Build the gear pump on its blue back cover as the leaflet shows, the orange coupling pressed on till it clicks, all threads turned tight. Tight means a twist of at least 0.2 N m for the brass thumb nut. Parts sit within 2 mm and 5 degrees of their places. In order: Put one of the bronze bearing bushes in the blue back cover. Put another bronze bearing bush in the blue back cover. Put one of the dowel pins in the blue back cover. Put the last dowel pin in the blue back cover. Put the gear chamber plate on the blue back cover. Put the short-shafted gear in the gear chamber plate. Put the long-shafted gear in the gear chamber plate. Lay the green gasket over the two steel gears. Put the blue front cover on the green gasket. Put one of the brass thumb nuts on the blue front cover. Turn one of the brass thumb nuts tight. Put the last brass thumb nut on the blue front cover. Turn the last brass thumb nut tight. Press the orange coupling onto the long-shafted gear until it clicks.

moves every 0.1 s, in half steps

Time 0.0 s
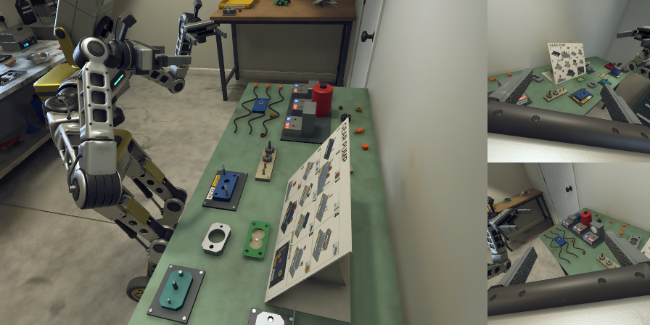C540 R449571451567529569571501430110e414608364 L463589533548507413412501452110e406650582

L500500500500500500497
R503508492496506505500 L506510496507496504500
R508522477490518511500 L516528489520492511470
R516546453482532522500 L534554475534486520500
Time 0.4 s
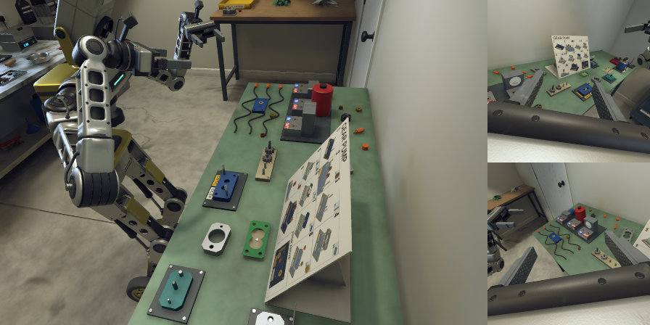C540 R450573449569534564567501426110e414606363 L464591532550514415414501450078e406648584

R524572428477544530500 L552582463545480530472
R528590408475548536500 L564598454547478535500e532440532
R529598400479548537500 L569606451546478534484e554448508
R528602398484546537500 L570606449542480533500e570464481
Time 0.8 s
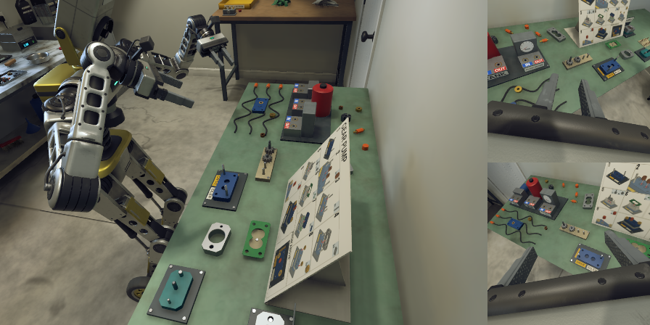C540 R456593429573562528535501406110e406604358 L479613522553556436423500436034e412637590

R528600398488544536500 L570604447537482534500e580480455
R525598399491538533500 L569602445532482530500e578492435
R525600401494534530500 L570602443528484528500
R523598404496530526500 L568600442525486525500
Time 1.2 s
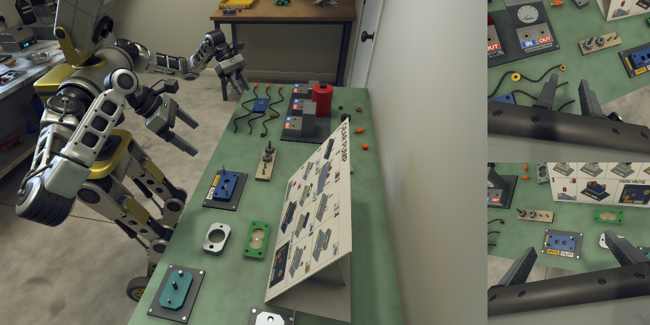C540 R461615407561579506508501400110e393606353 L493635510544579457431499428034e428635578

R525596405499528523500 L567600444522488522500
R525592407500524519500 L562600447517490518500
R523590411499518516500 L557602449514492515500
R521576425500514513500 L542592461509494511500
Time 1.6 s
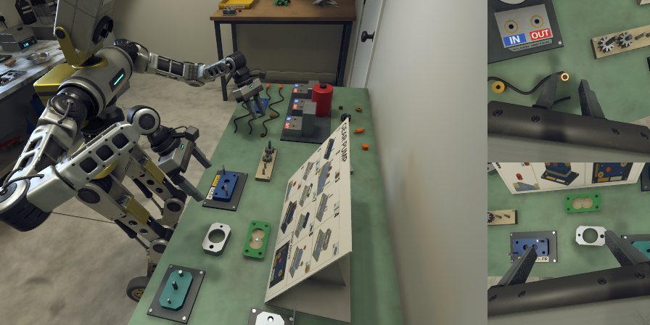C540 R467634388549587496492500400110e383605351 L506656500535589471436500423034e437636563

R517558442499510508500 L525574477506498506500
R509534467 L509546491
R504512487500502500500 L503520497500500500500
hold
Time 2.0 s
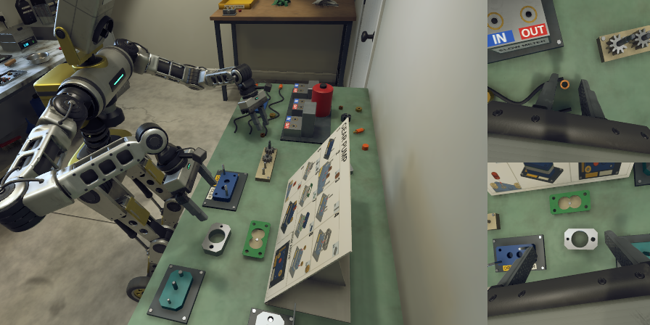C540 R468641382547588495489500401110e380605351 L508664498534590472437500423034e438638558

hold
hold
hold
L499520502
L499540504
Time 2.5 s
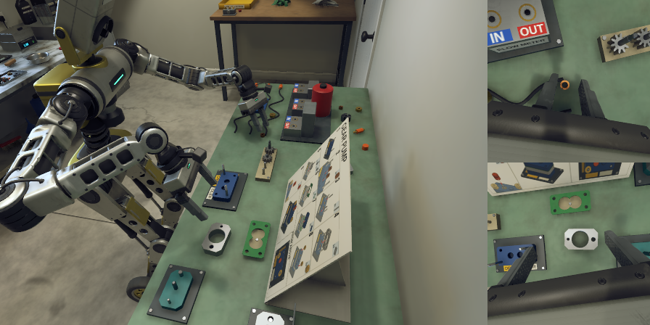C540 R468640382547588495489500401110e380605351 L508667498534590472437500423034e437638558

L498548506e486522497
L499540502
L500524500
hold
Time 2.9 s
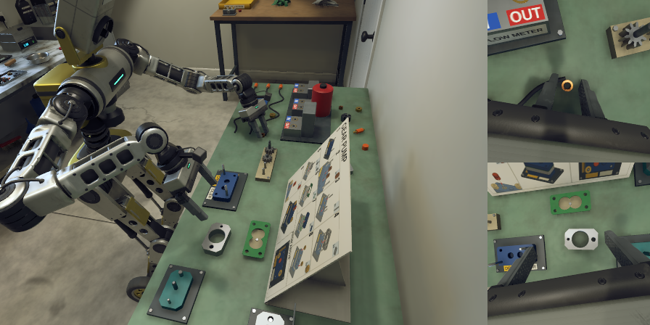C540 R468640382547588495489500401110e380605351 L508674499534590472437500423034e435642558

hold
R500470500 L500502500500500500475
R500440500 L500498500
R500428500 L499476502500498500500
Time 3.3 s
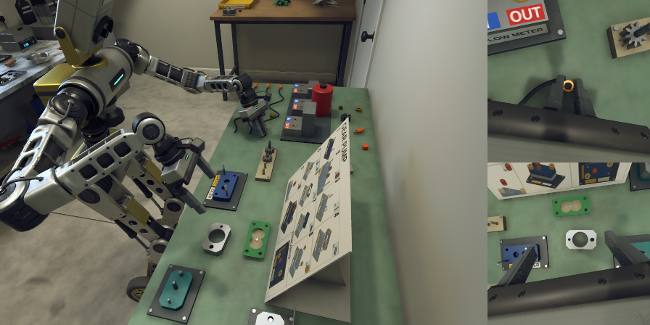C540 R468632382547588495489500401110e382605351 L508674499534590472437500423017e435642558

R500438500 L493452508500494500500
R500462500 L477434526500488500500
R500486500 L460424546500482500500
L448424563500474500500
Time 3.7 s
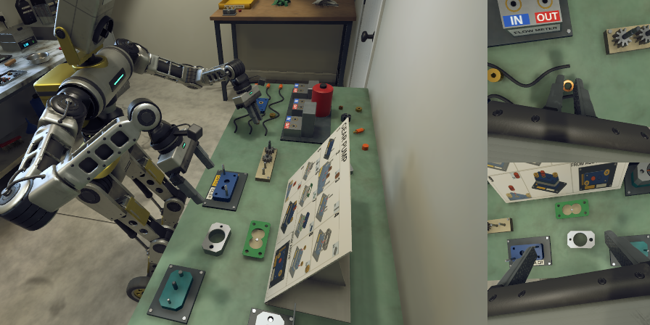C540 R468626382547588495489500401110e385606351 L502659506537590476445500416017e434639564

L438430572499468502500
R500500500 L432436577499466502500
L432438577501468503500e474470565
L433440575502472501500e471444581
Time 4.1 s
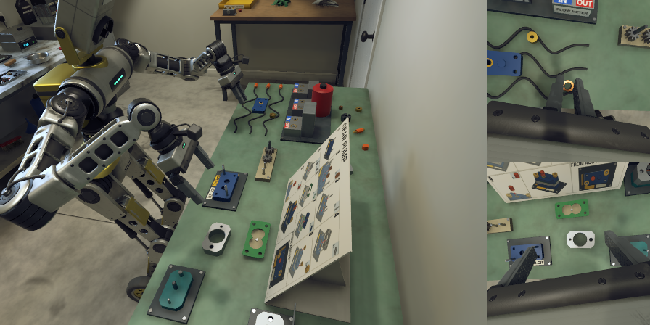C540 R468626382547588495489500401110e385606351 L488645521542590485466500406017e429635577

L439444570500476500500e466428583
L450458555499482502500e468444563
L464470539499488502500
L481486519
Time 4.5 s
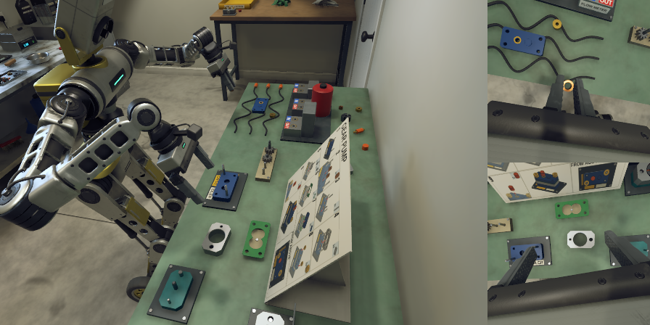C540 R468626382547588495489500401110e385606351 L478637532543590490477500403017e422624590

L494494506
hold
hold
B504500504
B515500516
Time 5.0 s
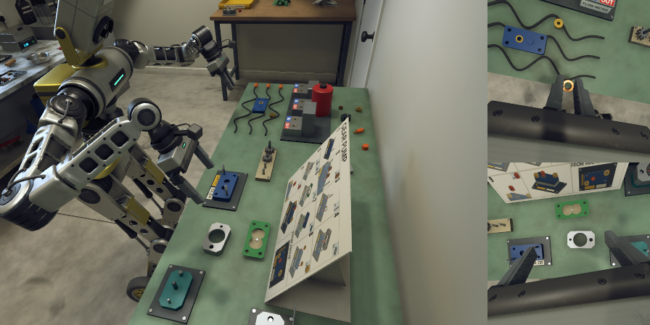C540 R469625382547588495489500401110e386606352 L478637532543590490477500403017e422624591

B530501532
R506502502 L505504504 B544502547
R505502504 B554503557
R503500503 B558503562
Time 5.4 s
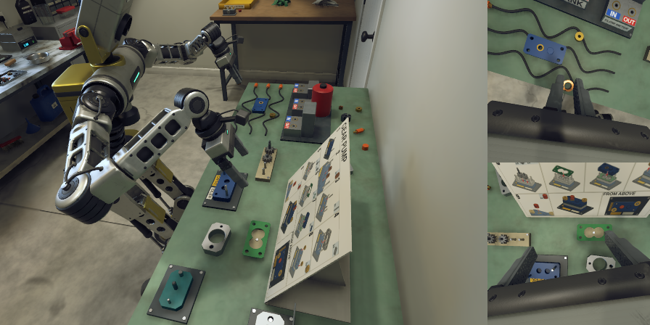C540 R497625397547588501502500400110e419606356 L488637547544590496490500401017e424624598

B556503560
B548502551
B536501538
B520501523
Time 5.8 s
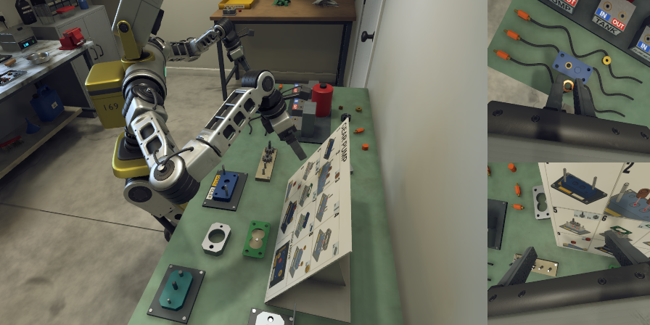C540 R530626419546588508517500401110e459606366 L497637566544590502505500400017e426624606

R497498497 B507501506
R495498496 L497498497 B503500489
B506500473
R501502496 L503500497 B511499460
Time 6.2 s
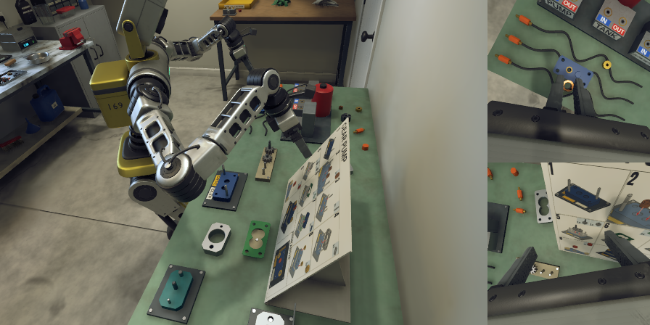C540 R531625418547588508516500401110e459606366 L500637565544590502504500400017e432624606

L504500499 B516499449
R499500497 B519499440
B522499432
L501500498 B523499427
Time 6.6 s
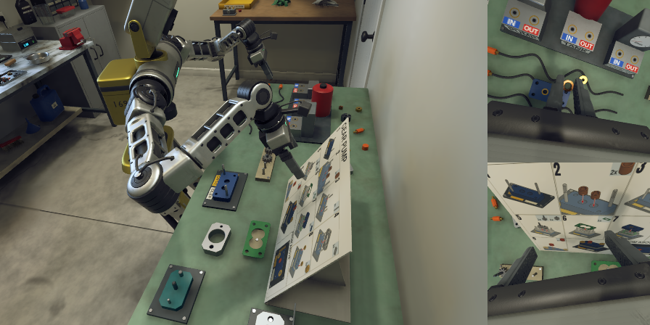C540 R525625396547588499498500400110e444605359 L521637547544590494486500401017e460624600

B524498424
B523498424
R498500499 B522498427
B520499434
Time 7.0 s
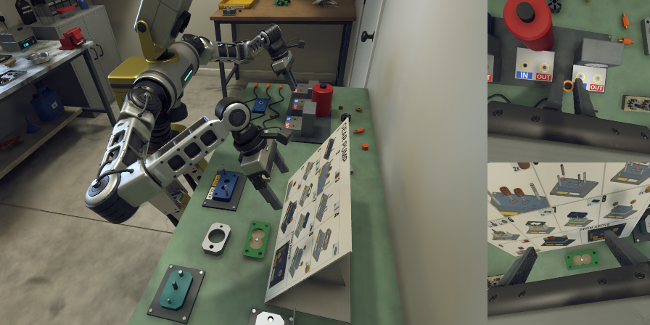C540 R512626372546588489476500403110e425605354 L542637520541590484464500407017e494624585

B518499442
B515500452
R502500501 L499500502 B511500464
B506500478
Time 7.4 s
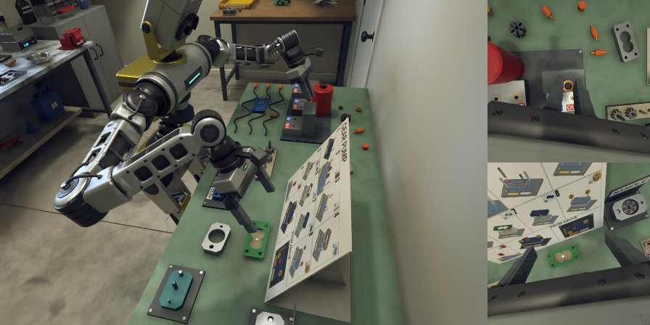C540 R501626359544588482462500408110e412605353 L552637500538590479451500413017e515624572

B502500490
R501500503 L499500504 B497500490
B491500479
R498500499 L498498499 B484500463
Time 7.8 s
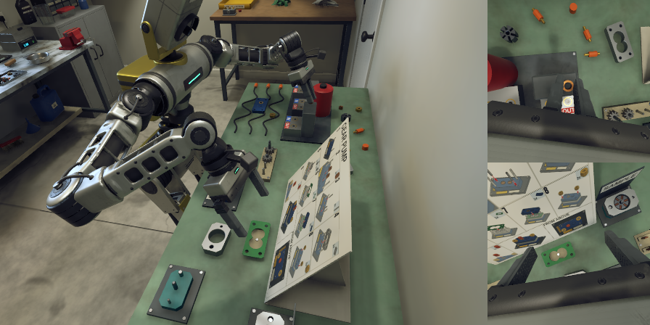C540 R495626356543588480458500409110e407606354 L552637496537590477447500415017e517624569

R495498496 L497498497 B479501449
R494498498 L499498497 B475501438
L501500498 B473502431
B471502427
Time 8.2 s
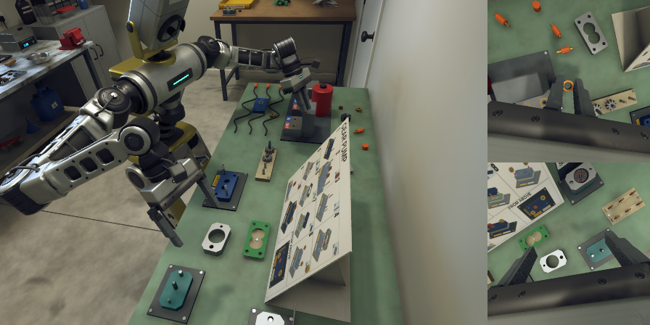C540 R462626351539588473443500418110e375605364 L543637478533590471433500425017e522624556

B471502426
B472502429
B474502436
B478501445
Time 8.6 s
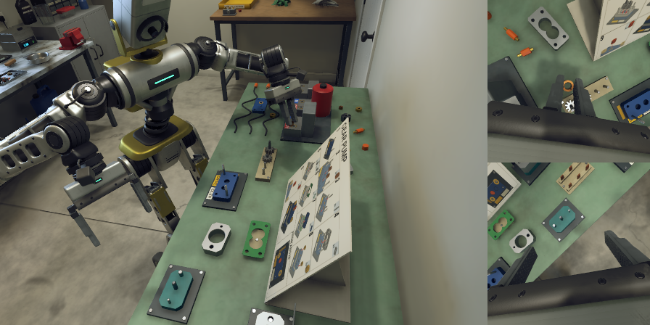C540 R423625352533588466427500432110e340605383 L529637459526590465419500441017e524624540

B483501457
R503502499 L500500500 B489500471
B495500487
R504500499 L503500503
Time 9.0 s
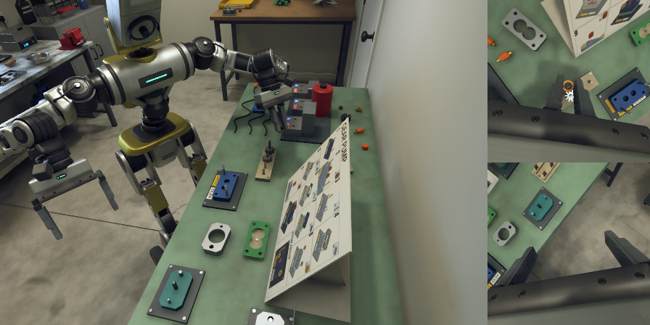C540 R406625355529588463421500439110e326605393 L521637452523590462414500449017e524624533

hold
hold
hold
L477506486500504500500
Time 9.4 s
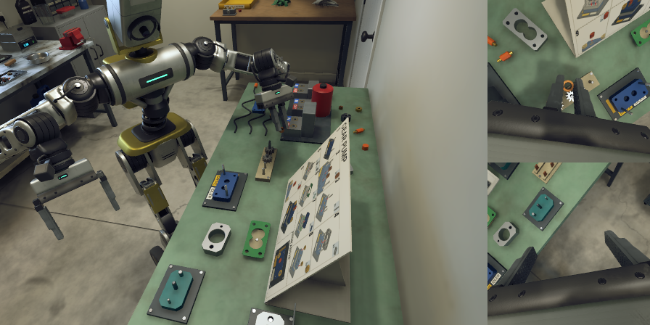C540 R407625354529588463421500439110e327606393 L521637452523590462414500448017e524624534

L453516470500510500500e502504469
L427522453500516500500e502502450
L410524441500524500500
L398524434500530500500
